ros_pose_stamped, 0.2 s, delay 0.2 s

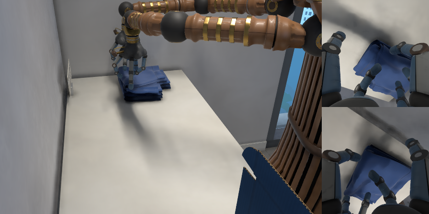R 804 -432 128, 0 0 -100, -100 -5 0, 34, tips 0 -66 172, 116 0 177, 0 -12 154, -140 0 161. L 738 -225 129, 0 0 -100, 100 6 0, 37, tips 0 66 172, 115 0 177, 0 9 154, -116 0 177. Base. Camera 482 1159 740, 7 -87 -49, -100 -9 1
right_pose: {position: {x: 0.8035, y: -0.4320, z: 0.1279}, orientation: {x: -0.726, y: 0.688, z: -0.003, w: 0.001}}
right_gripper: {position: 0.0342}
right_thumb: {thumb_x: 0.0000, thumb_y: -0.0655, thumb_z: 0.1721}
right_index: {index_x: 0.1158, index_y: 0.0000, index_z: 0.1768}
right_middle: {middle_x: 0.0000, middle_y: -0.0117, middle_z: 0.1537}
right_ring: {ring_x: -0.1396, ring_y: -0.0001, ring_z: 0.1607}
left_pose: {position: {x: 0.7380, y: -0.2254, z: 0.1290}, orientation: {x: 0.687, y: 0.727, z: 0.000, w: 0.003}}
left_gripper: {position: 0.0371}
left_thumb: {thumb_x: 0.0000, thumb_y: 0.0658, thumb_z: 0.1720}
left_index: {index_x: 0.1155, index_y: 0.0000, index_z: 0.1771}
left_middle: {middle_x: 0.0002, middle_y: 0.0091, middle_z: 0.1541}
left_ring: {ring_x: -0.1158, ring_y: -0.0001, ring_z: 0.1772}
base: {forward: 0.0000, left: 0.0000, turn_left: 0.000}

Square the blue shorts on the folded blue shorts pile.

right_pose: {position: {x: 0.7969, y: -0.4207, z: 0.1580}, orientation: {x: -0.726, y: 0.688, z: -0.002, w: 0.000}}
right_gripper: {position: 0.0338}
right_thumb: {thumb_x: 0.0000, thumb_y: -0.0655, thumb_z: 0.1719}
right_index: {index_x: 0.1164, index_y: 0.0000, index_z: 0.1767}
right_middle: {middle_x: 0.0000, middle_y: -0.0120, middle_z: 0.1534}
right_ring: {ring_x: -0.1396, ring_y: 0.0000, ring_z: 0.1606}
left_pose: {position: {x: 0.7260, y: -0.2020, z: 0.1623}, orientation: {x: 0.687, y: 0.726, z: -0.001, w: 0.001}}
left_thumb: {thumb_x: 0.0000, thumb_y: 0.0663, thumb_z: 0.1725}
left_index: {index_x: 0.1160, index_y: 0.0000, index_z: 0.1773}
left_middle: {middle_x: -0.0004, middle_y: 0.0097, middle_z: 0.1531}
left_ring: {ring_x: -0.1159, ring_y: -0.0001, ring_z: 0.1770}
